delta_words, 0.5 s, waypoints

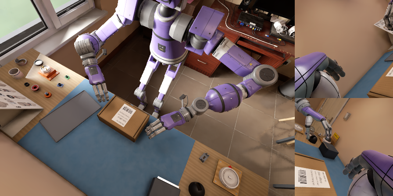R -157 609 373, 15 93 -35, 38 -38 -84, 80, tips 15 0 124, 21 95 125, 4 94 126, -12 94 122. L 93 628 202, -52 81 -27, 72 59 37, 80, tips 15 1 125, 21 -94 126, 4 -94 125, -12 -95 122. Base. Camera 786, 8 86 50, 100 -9 0

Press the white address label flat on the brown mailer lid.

done
